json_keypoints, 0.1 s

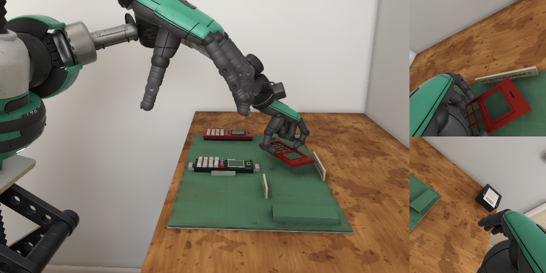R 496 -249 256, 0 0 -100, 100 0 0, 96, tips 15 -12 123, 21 106 124, 4 106 125, -13 107 122, -28 104 102. L 671 174 40, 1 -1 -100, -88 -48 0, 34, tips 15 -13 110, 15 -79 109, 6 -45 62, -10 -42 56, -22 -41 51. Base. Camera 540 -726 365, -6 95 -31, 100 7 0
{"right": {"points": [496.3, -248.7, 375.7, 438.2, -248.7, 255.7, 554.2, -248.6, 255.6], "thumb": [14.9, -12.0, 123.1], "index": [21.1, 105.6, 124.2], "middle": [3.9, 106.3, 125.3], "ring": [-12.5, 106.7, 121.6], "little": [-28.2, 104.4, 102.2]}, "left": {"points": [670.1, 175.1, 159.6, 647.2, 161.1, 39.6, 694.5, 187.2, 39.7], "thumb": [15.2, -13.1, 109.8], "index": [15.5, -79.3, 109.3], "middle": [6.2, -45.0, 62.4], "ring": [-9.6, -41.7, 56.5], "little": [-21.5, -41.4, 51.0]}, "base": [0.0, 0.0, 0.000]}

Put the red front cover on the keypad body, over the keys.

{"right": {"points": [496.4, -248.9, 375.5, 438.3, -248.9, 255.5, 554.3, -248.9, 255.4]}, "left": {"points": [645.0, 170.2, 165.2, 631.1, 155.3, 45.3, 660.5, 180.8, 45.0], "thumb": [15.4, -22.6, 107.8], "index": [16.6, -70.6, 107.1], "middle": [6.2, -45.0, 62.3], "ring": [-10.6, -42.6, 55.6], "little": [-20.9, -41.2, 50.9]}, "base": [0.1, -0.1, 0.000]}
